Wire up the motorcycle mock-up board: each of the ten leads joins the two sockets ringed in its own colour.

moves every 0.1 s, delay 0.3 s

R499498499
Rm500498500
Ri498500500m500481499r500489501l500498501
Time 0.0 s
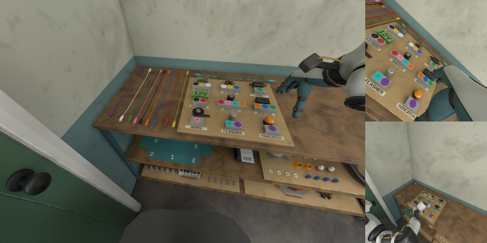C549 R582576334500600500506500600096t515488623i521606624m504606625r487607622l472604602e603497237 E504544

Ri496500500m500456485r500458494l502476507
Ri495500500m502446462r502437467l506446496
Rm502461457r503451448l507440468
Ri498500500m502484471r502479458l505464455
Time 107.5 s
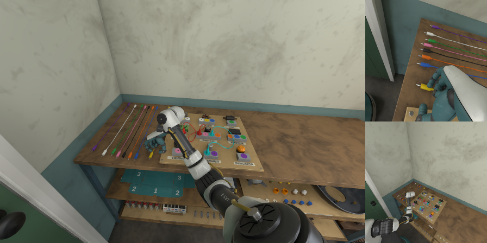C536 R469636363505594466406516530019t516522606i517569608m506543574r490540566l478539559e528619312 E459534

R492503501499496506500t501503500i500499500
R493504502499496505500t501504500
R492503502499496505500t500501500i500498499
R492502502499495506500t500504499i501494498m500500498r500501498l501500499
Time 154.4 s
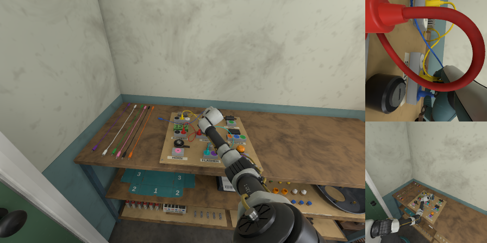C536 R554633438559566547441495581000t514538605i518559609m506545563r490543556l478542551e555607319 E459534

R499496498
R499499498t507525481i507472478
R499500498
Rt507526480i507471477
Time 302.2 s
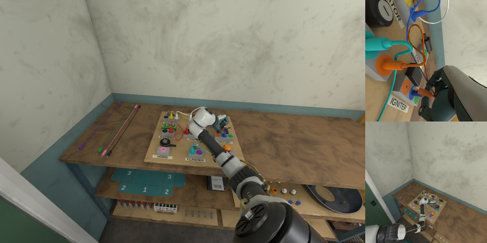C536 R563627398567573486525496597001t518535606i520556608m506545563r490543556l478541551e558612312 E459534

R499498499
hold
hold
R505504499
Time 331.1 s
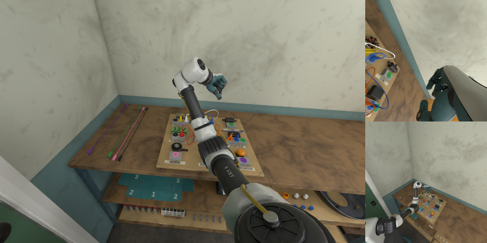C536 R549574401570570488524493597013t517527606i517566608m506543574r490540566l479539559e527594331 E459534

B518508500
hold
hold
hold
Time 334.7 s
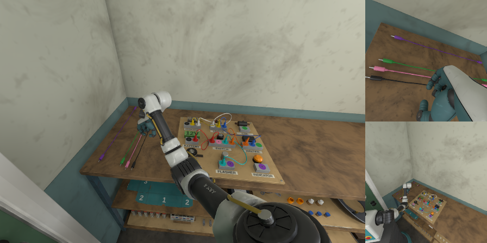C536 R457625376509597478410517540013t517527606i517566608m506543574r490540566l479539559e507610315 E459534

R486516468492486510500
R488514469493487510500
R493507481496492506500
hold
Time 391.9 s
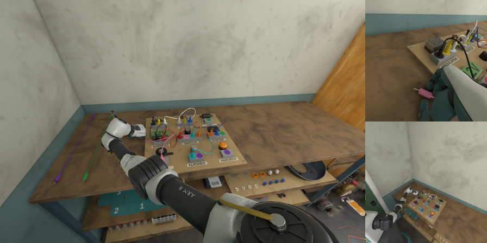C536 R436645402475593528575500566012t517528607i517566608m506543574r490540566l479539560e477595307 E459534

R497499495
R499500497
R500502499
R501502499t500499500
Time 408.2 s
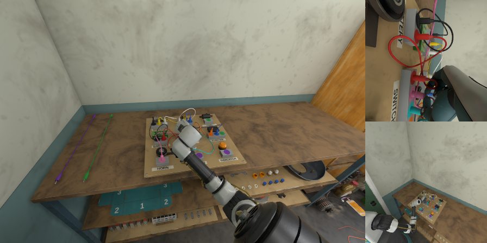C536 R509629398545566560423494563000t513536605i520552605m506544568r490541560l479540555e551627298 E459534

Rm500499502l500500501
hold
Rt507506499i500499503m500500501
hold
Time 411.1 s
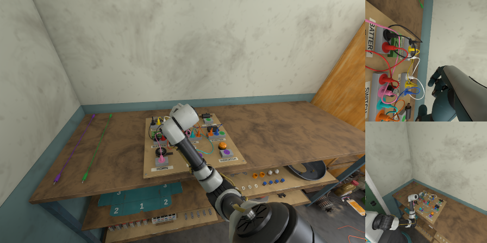C536 R504602389545567559423496564027t517518607i516575608m507544575r491540566l479539560e539624305 E459534

R457507503487495511500i500495500
R455506501486495511500
R456505499486495510500t500503500i500498500
R454503497486494509500t501504500
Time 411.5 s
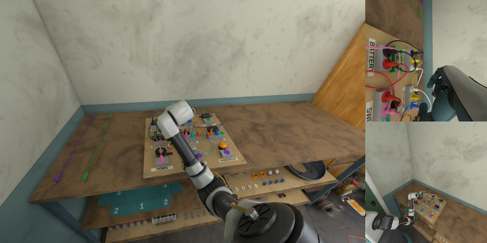C536 R490606391533580550420496560019t516523607i517570608m507544575r491540566l479539560e524621308 E459534

R454502496486494509500t500501500
R452500494485494509500t501502498i501496498m500500499r500500499l500500499
R453499491485493508500t500501499i500499500m499500500r499500500
R453497488485492507500t500503499i500497499m500500499r499500499
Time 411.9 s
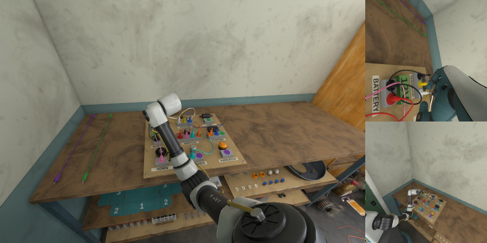C536 R470610390517593533416496554015t517526607i517567608m507544575r491540566l479539560e510615312 E459534

R455496486486492505500t500500501i499502501m500500501r500501500
R457494483486491504500i500502501
R458492481486490503500
R461490478486489502500
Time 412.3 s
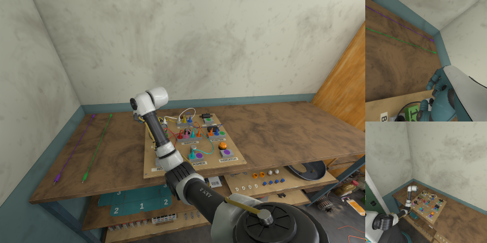C536 R450610386505599512411499546011t517528606i518564607m506544574r490540566l479539559e497606314 E459534

R467489478488489501500m500500499l500500501
R480492485493492501500
hold
R500499498500500500500
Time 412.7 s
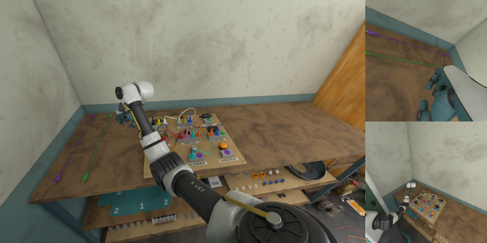C536 R433607377501600492405504532013t517527607i518567608m506544575r490541566l479539559e487595315 E459534

hold
R500498499
B500500501
B503497510
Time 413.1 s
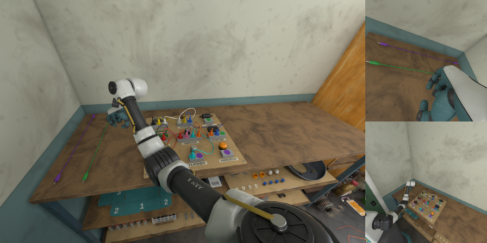C536 R429606375501599488404505527013t517527607i518567608m506544574r490541566l479539560e486594315 E459534

B509493527
B515489545
B519487556
R499500501 B521486560
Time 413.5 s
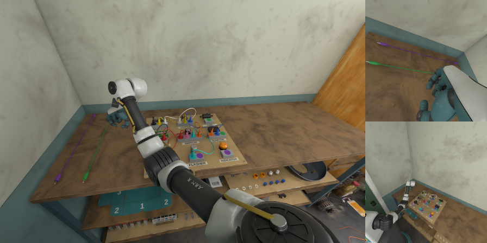C536 R429606375501599488404505527013t517527607i518567608m506544574r490541566l479539560e484594317 E459534

B519487556
B515489547
B509493529
B504498511
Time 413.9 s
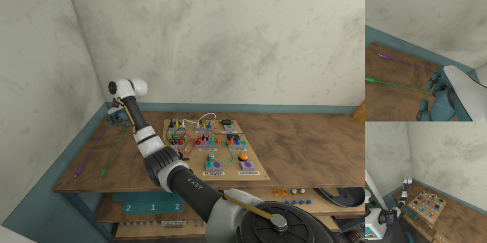C536 R429607375501599488404505527013t517527607i518567608m506544574r490541566l479539560e484594316 E459534

hold
hold
hold
hold
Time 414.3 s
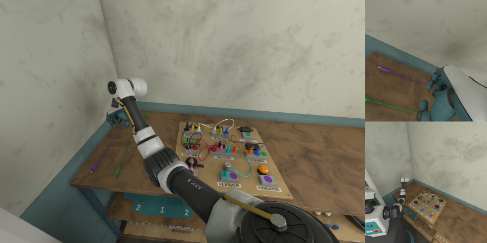C536 R429606374502599488404505527013t517527607i518567608m506544574r490541566l479539560e486594314 E459534

hold
hold
hold
hold
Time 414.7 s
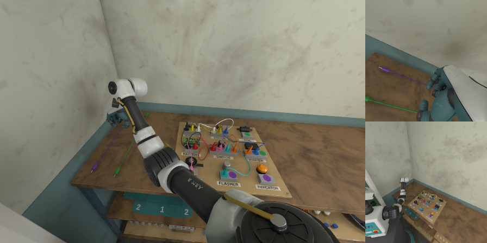C536 R429606375502599488404505527013t517527607i518567608m506544574r490541566l479539560e486594316 E459534

hold
R486511493497500502500
R473524487493499504500
R468530482492497504500
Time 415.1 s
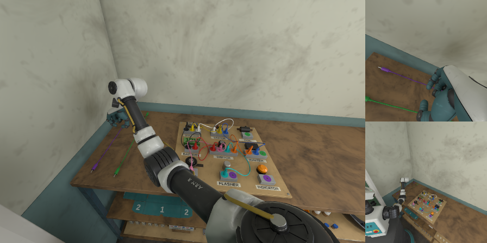C536 R429606375501599488404505527013t517527607i518567608m506544574r490541566l479539560e486594315 E459534

R470530479492495503500
R472530476493494503500
R474530474493493503500
R477529474494493502500
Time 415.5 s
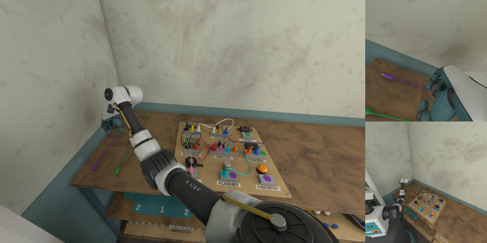C536 R419616369498598479403503524013t517527607i518567608m506544574r490541566l479539560e483595312 E459534

R478527473494493502500
R481523474494494502500
R485518477495495502500
R493509487
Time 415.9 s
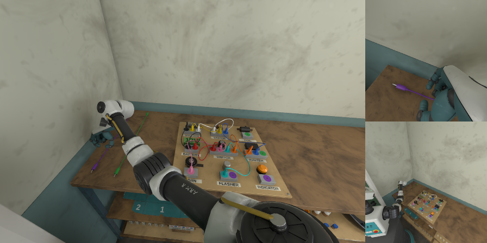C536 R408630359497595468401502514013t517527607i518567608m506544574r490541566l479539560e479594309 E459534

R498502495
hold
hold
hold
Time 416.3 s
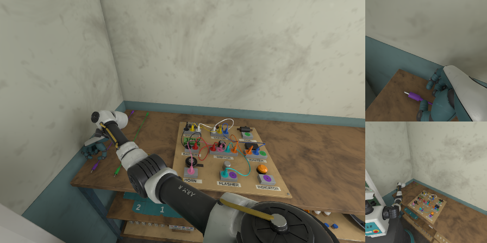C536 R403637351497593463400500508013t517527607i518567608m506544574r490541566l479539560e477594307 E459534

R499504490
R498510482
R499515485
R500515494
R500514498500501500500
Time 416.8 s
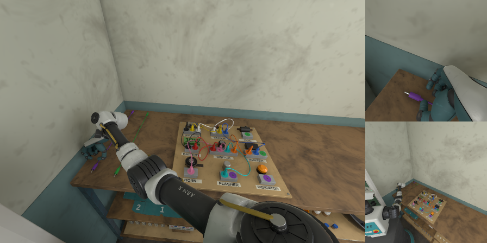C536 R402639348497593463400500508013t517527607i518567608m506544574r490541566l479539560e477598304 E459534

R500510499
R500504499
hold
hold
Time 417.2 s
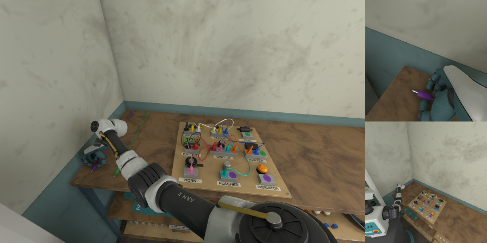C536 R402645347497593463400500509013t517527606i518567608m506544574r490541566l479539560e478600303 E459534

Rt500505500i500495500
R501502498
Ri500495500
Ri500495500
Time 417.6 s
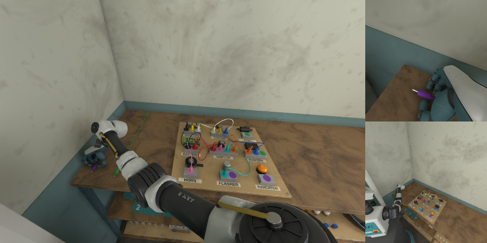C536 R402645347497593463400500509012t518528606i518566608m506544574r490541566l479539560e477599304 E459534

Rt499502500
Rt499502500i500495500
Rt499503500i500496500
Rt499500500i500500501
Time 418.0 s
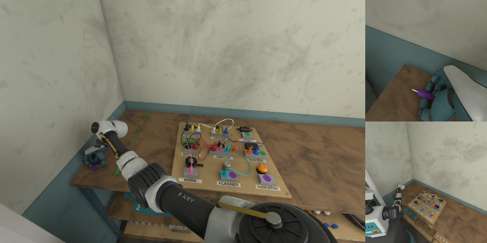C536 R402645347497593463400500509005t518532606i518560607m506544574r490541566l479539560e477600303 E459534

Rt500504498i501496498m500500499r500500499l500500499
Rt501509495i502492495m500500497r500500497l501500497
Rt501513494i502489493m500500497
Rm500500497r500500497l501501497
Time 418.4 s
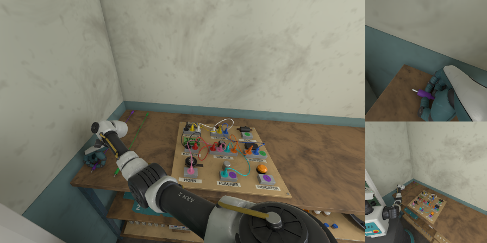C536 R402645347497593463400500509003t518533606i518558608m506544574r490541566l479539560e477600303 E459534

R500497498t501512495i502488495m500500497r500500497l501500497
R500491498m500500497l500500498
R500481498t501510495i501490495m500500497r500500497l500500498
R500472498t501507497i498494497m500500497l500500498
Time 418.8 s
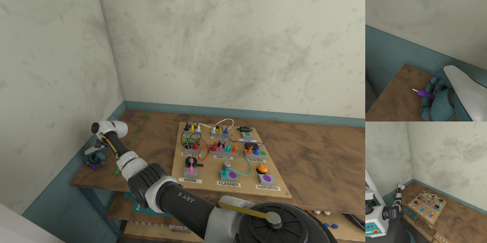C536 R402645347497593463400500509000t518535605i519557606m506544570r490541562l479539556e477600303 E459534

R500463504501500501500t502505498i499496498m500500497r499500497l500501498
R501455513502501501500i501495498m500500497l500501498
R502449520504503500500t501505497r500501498
R502448520504503500500i500495497m500501498l500501499
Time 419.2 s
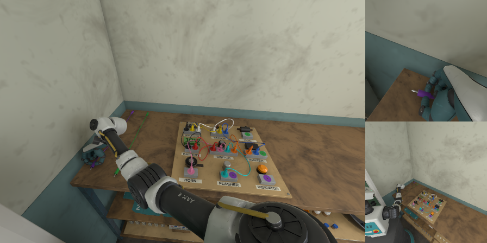C536 R402635348496593463400500509001t518534606i519557608m507544566r490540559l479540553e477599303 E459534

R503448519504503500500
R505447518504504501500r499501499l500501499
R506447516505504501500
R506448515505504501500
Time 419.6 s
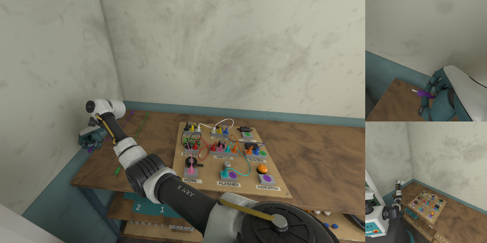C536 R403617355495595468401499512001t518534606i519557608m507544563r490541557l478541552e476589309 E459534

R507446514505504501500
R509447513505504501500
R510446512505504501500
R511447510504504502500
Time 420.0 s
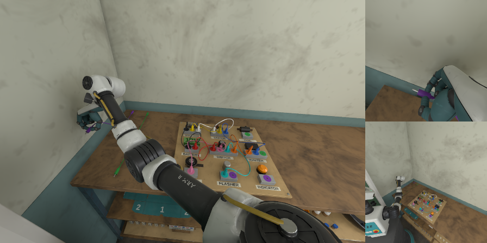C536 R405595363492596475402496518002t518534606i519557607m507545563r490542556l478542551e475578314 E459534

R512447509504505502500
R513447508505505502500
R514446507505505502500
R516446506505505502500
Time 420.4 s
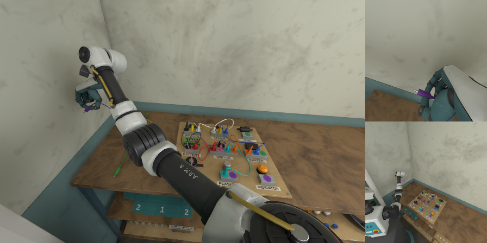C536 R409573369488598482403493524002t518534606i519557607m507545563r490542556l478542551e476567317 E459534

R517448504505505502500
R517447503505505503500
R518447502505505503500
R520448501505506503500
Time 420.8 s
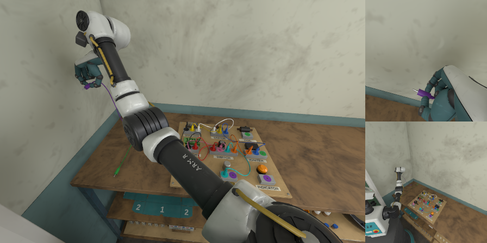C536 R416548374484598491406487531002t518534606i519557607m507545563r490542556l478542551e478555319 E459534

R521448499505506503500
R521448498505506504500
R522449497505505504500
R524450496505506504500
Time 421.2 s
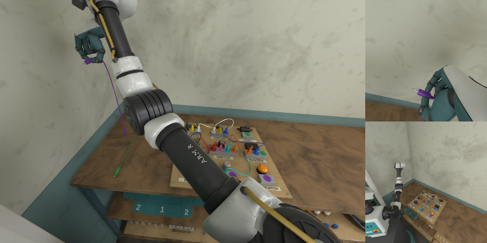C536 R423529375479598498409481537002t518534606i519557607m507545563r490542556l478542551e480542320 E459534

R525450495505506504500
R525451493505506504500
R520462493504504503500
R510481496502502502500
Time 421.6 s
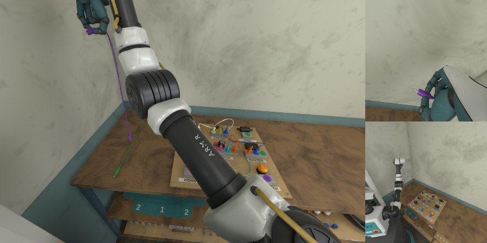C536 R433508375474596507414473543002t518534606i519557607m507545563r490542556l478542551e484530319 E459534

hold
hold
R499499498
hold
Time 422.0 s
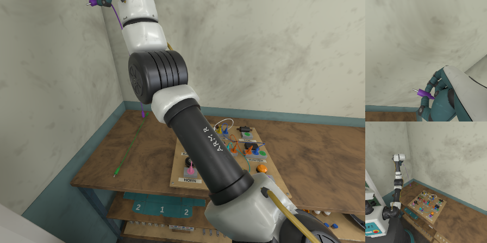C536 R439496374470595513417468546002t518534606i519557607m507545563r490542556l478542551e486525319 E459534

hold
R500497496
R500497496
hold
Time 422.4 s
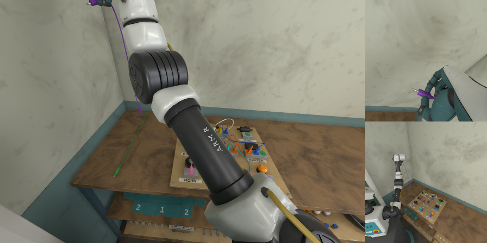C536 R439496374470595513417468546002t518534606i519557607m507545563r490542556l478542551e487525318 E459534

hold
hold
B496503495
B486511485
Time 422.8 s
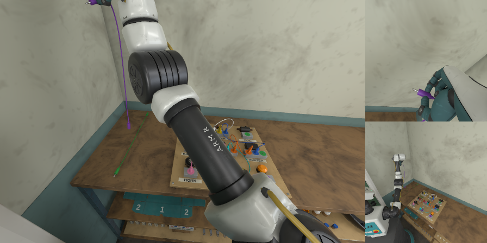C536 R439495373470595513417468546002t518534606i519557607m507545563r490542556l478542551e486524318 E459534

B475520473
B467527463
B461532456
B457535452
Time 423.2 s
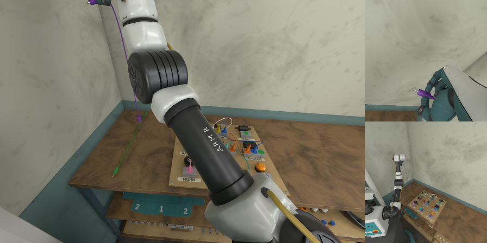C537 R440497373470595512417468546002t518534606i519557607m507545563r490542556l478542551e488524313 E459534

B458534453
B461532456
B469526464
B477519473
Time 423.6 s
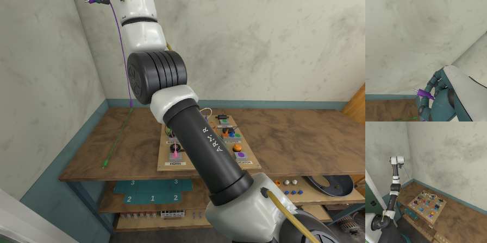C536 R439495373470595513417467546002t518534606i519557607m507545563r490542556l478542551e486525319 E459534

B488510485
hold
hold
hold
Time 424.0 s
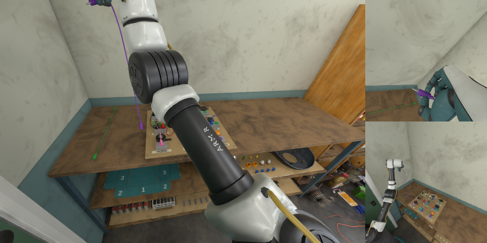C536 R439495374470594513417467546002t518534606i519557607m507545563r490542556l478542551e487525320 E459534

hold
hold
hold
hold
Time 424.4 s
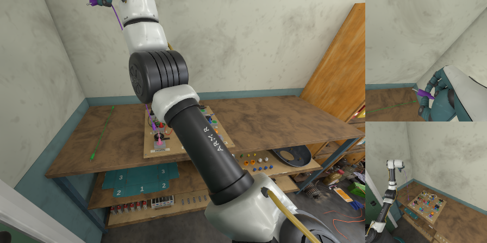C536 R439496374470595512417468546002t518534606i519557607m507545563r490542556l478542551e487524317 E459534

hold
hold
hold
hold
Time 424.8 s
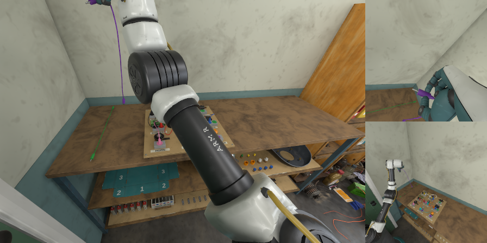C536 R439495373470595513417468546002t518534606i519557607m507545563r490542556l478542551e486525319 E459534

hold
hold
hold
R490517507501501499500
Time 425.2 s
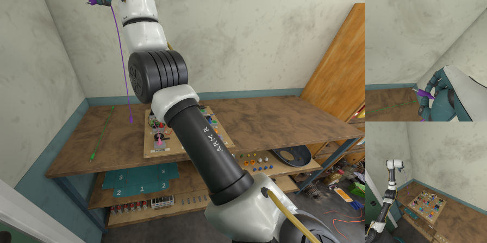C536 R439496373470595513417468546002t518534606i519557607m507545563r490542556l478542551e486524318 E459534

R480536516502503498500
R475548521502504497500t501506497r500501500
R478546519503504497500i501495498
R481546517503503498500
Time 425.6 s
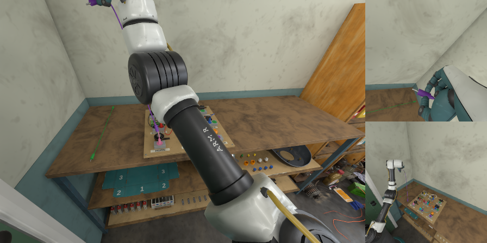C536 R437501376471595514417468547002t518534606i519557607m507545563r490542556l478542551e484531320 E459534

R483546515503503498500
R485549514503504498500t501505497
R487550514504504498500
R490551514504504497500
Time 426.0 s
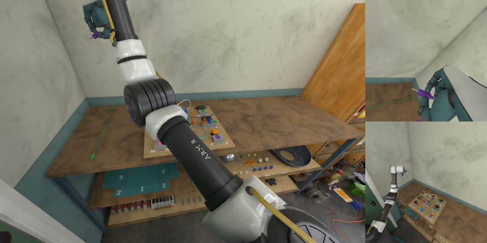C536 R428521385475595518419469550002t518534606i519557608m507545563r490543556l478542551e480546320 E459534

R494551513504505497500
R500551512504505497500
R507551511504505496500
R517547511505506495500
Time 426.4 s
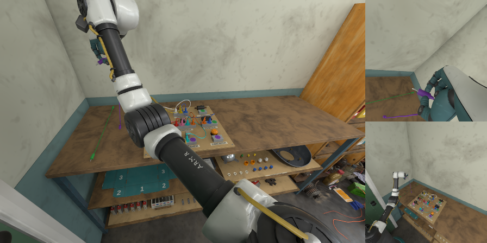C536 R423543392480595524421470553002t519534606i519557608m507545563r490543556l478542551e477563319 E459534

R526543511505507494500
R534539510504508494500
R539535509504508493500
R543531507504508493500
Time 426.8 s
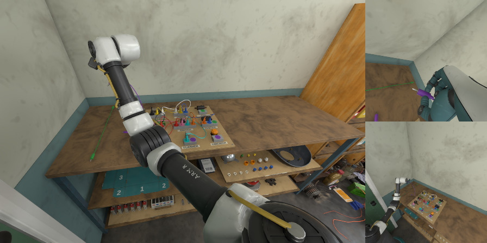C536 R428565398488594532424471558002t519534606i519557608m507545563r490543556l478542551e481581317 E459534

R544528505504508493500i501494497
R546526502504508492500t500505498
R547525501504507491500
R548523500504507491500
